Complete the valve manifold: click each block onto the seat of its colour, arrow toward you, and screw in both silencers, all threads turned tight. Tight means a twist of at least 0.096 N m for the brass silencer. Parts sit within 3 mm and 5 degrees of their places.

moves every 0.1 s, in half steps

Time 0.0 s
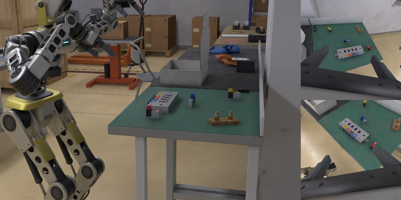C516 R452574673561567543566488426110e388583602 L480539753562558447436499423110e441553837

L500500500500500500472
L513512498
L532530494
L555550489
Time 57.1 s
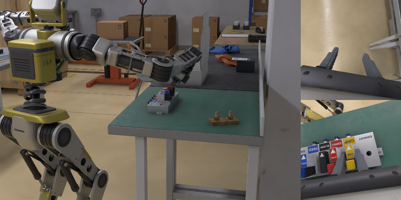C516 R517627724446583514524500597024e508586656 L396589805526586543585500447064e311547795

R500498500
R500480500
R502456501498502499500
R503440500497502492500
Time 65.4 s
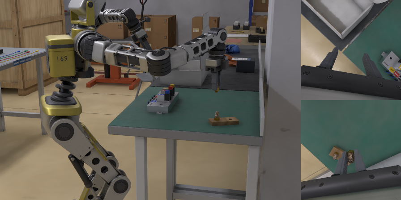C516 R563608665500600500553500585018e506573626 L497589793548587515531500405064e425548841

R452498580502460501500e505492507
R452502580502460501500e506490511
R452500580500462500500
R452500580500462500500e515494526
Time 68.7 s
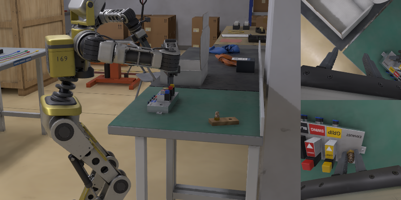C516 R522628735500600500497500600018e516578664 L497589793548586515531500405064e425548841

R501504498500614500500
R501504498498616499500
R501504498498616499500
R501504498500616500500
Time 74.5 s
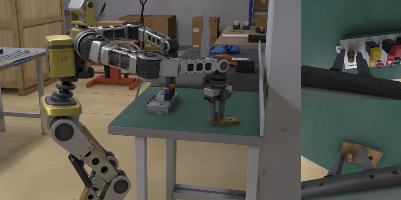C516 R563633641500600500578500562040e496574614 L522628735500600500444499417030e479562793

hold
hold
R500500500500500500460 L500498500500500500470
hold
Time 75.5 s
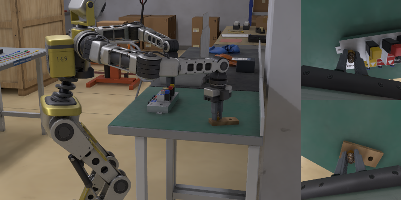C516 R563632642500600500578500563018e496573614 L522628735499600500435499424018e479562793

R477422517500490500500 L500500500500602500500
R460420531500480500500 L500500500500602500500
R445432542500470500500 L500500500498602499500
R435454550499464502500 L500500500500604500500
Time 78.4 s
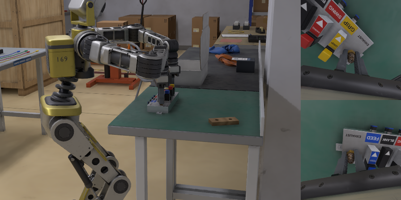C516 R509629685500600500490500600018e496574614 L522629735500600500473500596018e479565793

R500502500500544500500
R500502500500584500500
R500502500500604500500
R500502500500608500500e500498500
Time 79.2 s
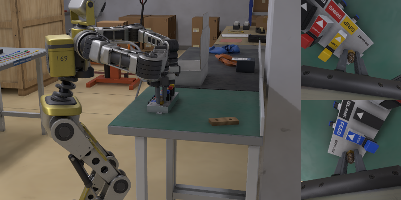C516 R509629685500600500596500527018e496575614 L522629735500600500473500596018e479565793

R500502497500608497500
R498502499498608499500
R498502499500608500500e500498500
R498502499500608500500
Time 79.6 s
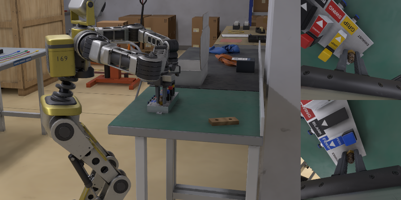C516 R509629685500600500587500450018e496575614 L522629735500600500473500596018e479565793

R498502499500608500500
R498502499500608500500
R498502499500608500500
R498502499500608500500
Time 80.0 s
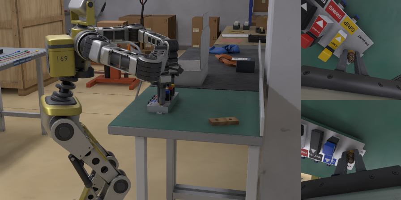C516 R509629685500600500526500403018e496576614 L522629735500600500473500596018e479565793

R498502499500608500500e500500500
R498502499500608500500
R497502500500608500500
R497502500500608500500
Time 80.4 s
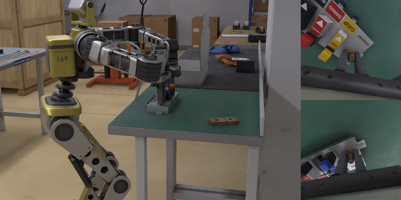C516 R509629685500600500449500414018e496577614 L522629735500600500473500596018e479565793

R497502500500608500500
R497502500500600500500
R497502500498564499500
hold
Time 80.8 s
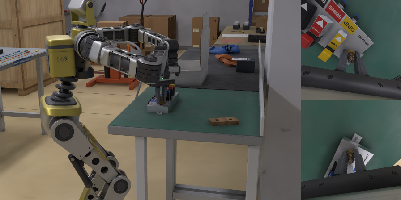C516 R509629685500600499410500456018e496578614 L522629735500600500473500596018e479565793

R499502502500504500500
hold
R500500500
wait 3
R500500500500500500511 L500500500500500500511
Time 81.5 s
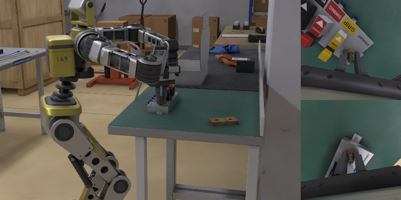C516 R509629685500600499410500457018e496578614 L522629735500600500473500596018e479565793

hold
hold
hold
R500500500500496500500 L500500500500496500500
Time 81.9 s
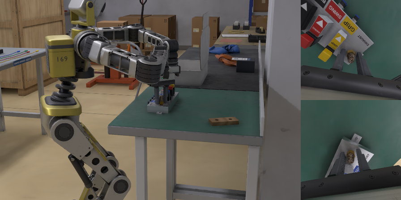C516 R509629685500600499410500457029e496578614 L522629735500600500473500596029e479565793

R500500500500462500500 L500500500500462500500
R499502502500418500500 L500500500500418500500
R499502502500392500500 L500500500500394500500
R500500500500386500500 L500500500500388500500
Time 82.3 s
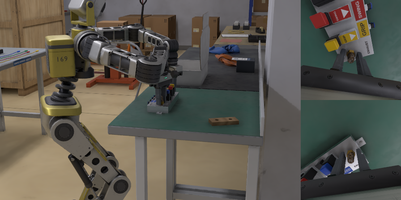C516 R509629685500600500441500419029e496578614 L522629735500600500430500572029e479565793

R500498500500386500500 L502500501500386500500
R500498500499386502500 L500500500500386500500
R500500500499386502500e503490500 L500500500500386500500
R500500500500386500500 L500500500500386500500
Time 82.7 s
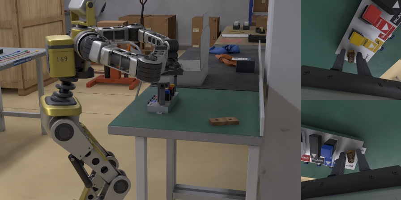C516 R509629685500600499531499405029e496577614 L522629735500600500401500486029e479564793

R500500500500386500500 L500500500500386500500
R500500500500386500500 L500500500500386500500
R500500500500386500500 L500500500500386500500
R500500500500386500500 L500500500500386500500
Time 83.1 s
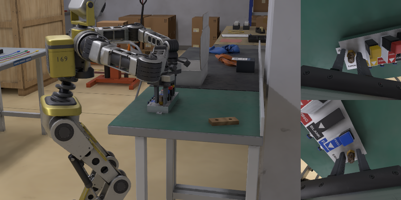C516 R509629685500600500587499450029e496576614 L522628735500600500436500423029e479564793

R500500500500386500500 L500500500500386500500e500492500
R500500500499386502500 L500500500500386500500
R500500500499386502500 L500502500500386500500
R500500500499386502500 L499502502502386501500
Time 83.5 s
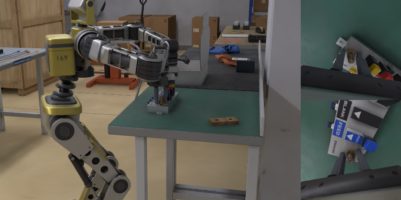C516 R509629685500600499591500541029e496575614 L522629736500600500524500403029e479563793

R500500500500386500500 L500500500502386501500
R500500500502386501500 L500500500500386500500e500486497
R500500500500386500500e501492498 L500500500500386500500
R500498500500390500500 L500498500500390500500
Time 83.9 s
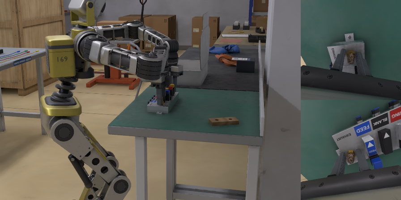C516 R509629685501600500531500595029e496575614 L522629735500600500588500453029e479561793

R500498500500424500500 L500498500500424500500
R498500499499468502500 L500500500500468500500
hold
R500500500500500500471 L500500500500500500471
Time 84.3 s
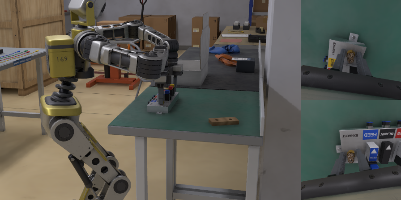C516 R509629685500600499507501600029e496574614 L522629736500600500597500476029e479560792

hold
hold
hold
R500500500500504500500 L500500500500502500500
R500500500500538500500 L500500500500538500500
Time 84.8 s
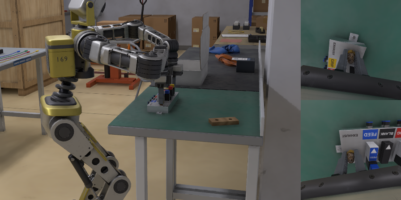C516 R509629685500600500508500600018e496574614 L522628736500600500597500475018e479560792

R500500500500582500500 L500500500500582500500
R500500500500606500500 L500500500500608500500
R500502500500612500500 L500500500500612500500
R500502500500614500500 L500500500500614500500
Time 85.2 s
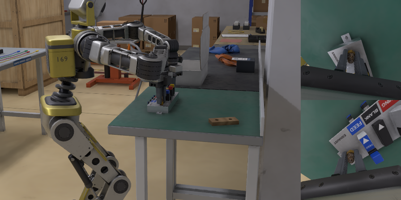C516 R509629685500600499570500572018e496575614 L522629735500600500558500419018e479561793

R500502500501614498500 L500500500500614500500
R500500500501614498500e498498499 L499500502500614500500
R498500499500614500500 L499500502500614500500
R498500499500614500500 L499500502500614500500
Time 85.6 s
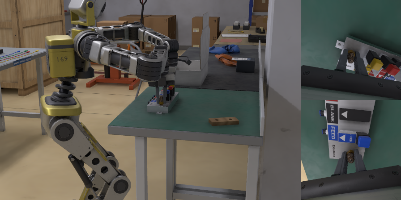C516 R509629685500600500600500496018e496576614 L522629735500600500478500402018e479563793

R498500499498614499500 L499500502500614500500
R498500499498614499500 L499500502500614500500
R498500499500614500500 L499500502500614500500
R498500499500614500500e498498499 L499500502499614502500
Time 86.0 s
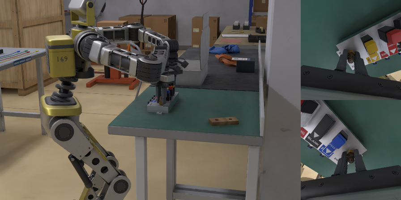C516 R509629685500600500572500430018e496577614 L522629735500600500419500442018e479564793

R498500499498614499500 L499500502499614502500
R498500499498614499500 L500500503500614500500
R498500499498614499500 L500500503500614500500
R497500500498614499500 L500500503500614500500
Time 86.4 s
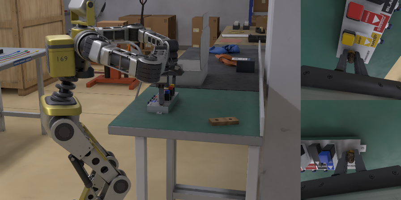C516 R509629685500600500486500401018e496577614 L522629735500600500405500532018e479565793

R497500500500614500500 L500500503500614500500
R497500500500614500500e500500500 L500500503500614500500
R497500500500612500500 L502500501500610500500
R499500502500576500500 L502500501499576502500
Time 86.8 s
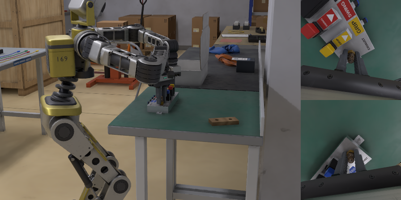C516 R509629685500600500423500436018e496578614 L522629735500600500451500587018e479565793

R499500502500532500500 L502500501500532500500
hold
L502500501500500500500
hold
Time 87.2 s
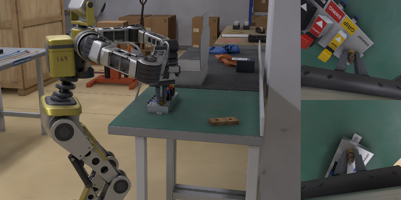C516 R509629685500600500410500457018e496578614 L521629735500600500473500596018e479566793

R499500502500498500511 L502500501500500500511
hold
hold
hold
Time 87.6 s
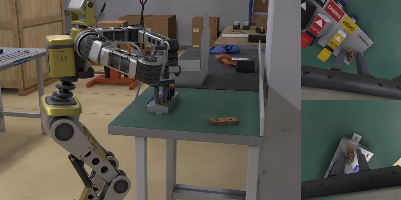C516 R509629685500600500410500456029e496578614 L522629736500600500473500596029e479566793

R500500500500498500500 L498500499500496500500
R500500500500464500500 L500500500500462500500
R500500500500418500500 L500500500500418500500
R500500500500392500500 L500500500500392500500
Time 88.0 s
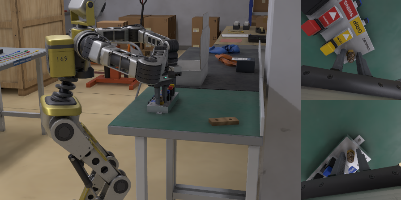C516 R509629685500600500426500433029e496578614 L522629736500600500446500584029e479565793

R500500500500386500500e501490498 L500500500500388500500
R501500498500386500500 L500500500500386500500
R501500498500386500500 L500500500500386500500e500492500
R500500500500386500500 L500500500500386500500
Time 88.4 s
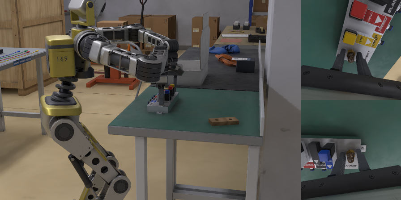C516 R509629685500600500511500401029e496577614 L522629736500600500400500507029e479565793

R500500500500386500500 L500500500502386501500
R500500500500386500500 L500500500502386501500
R500500500500386500500 L500500500500386500500
R500500500500386500500 L500500500500386500500
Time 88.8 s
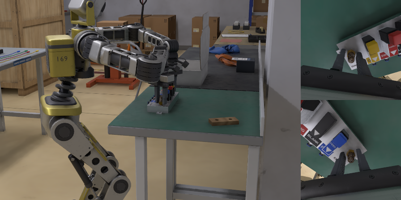C516 R509629685500600500581500442029e496576614 L522629736500600500428499430029e479564793

R500500500500386500500 L500500500500386500500
R500500500500386500500 L500500500500386500500
R500500500499386502500e503492500 L500500500500386500500
R500500500499386502500 L500500500502386501500
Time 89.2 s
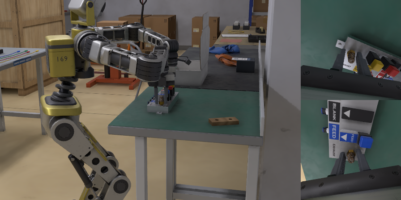C516 R509629685500600499599500511029e496576614 L522629736500600499493499400029e479564793

R500500500500386500500 L500500500502386501500e500488497
R500500500500386500500 L500500500500386500500
R500500500500386500500 L500500500500386500500
R500500500499386502500 L500500500502386501500
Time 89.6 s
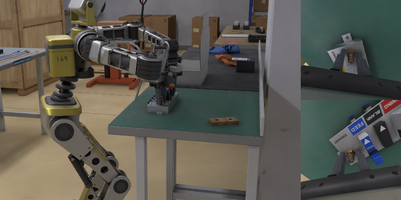C516 R509629685500600500549500587029e496575614 L522629736500600499577500436029e479562793

R500500500499390502500 L500500500502390501500
R500500500500424500500 L500500500500424500500
R500500500500468500500 L500500500500468500500
hold
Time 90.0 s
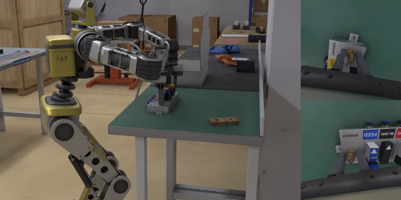C516 R509629685500600499507500600029e496575614 L522629736500600500597500475029e479561793

R500500500500500500471 L500500500500500500471
hold
hold
hold
R500500500500504500500 L500500500500504500500
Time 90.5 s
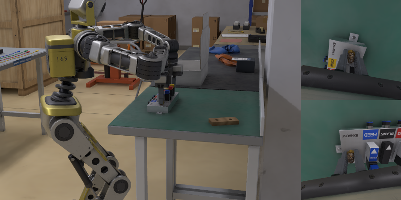C516 R509629685500600499507501600018e496575614 L522629735499600500597500476018e479561793

R500500500500538500500e502494501 L500500500500538500500
R500500500500582500500 L500500500500582500500
R500500500500608500500 L500500500500606500500
R500500500501614498500 L500500500498612499500
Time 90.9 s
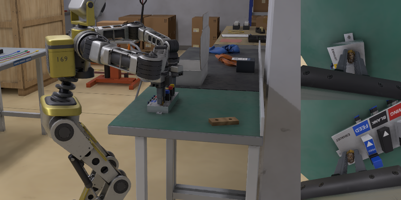C516 R509629685500600499554501584018e496575614 L522629735499600500574500432018e479562792

R500500500501614498500 L500500500498614499500
R500500500500614500500 L500500500500614500500
R500500500500614500500e500500500 L499500502500614500500
R498500499501614498500 L499500502498614499500
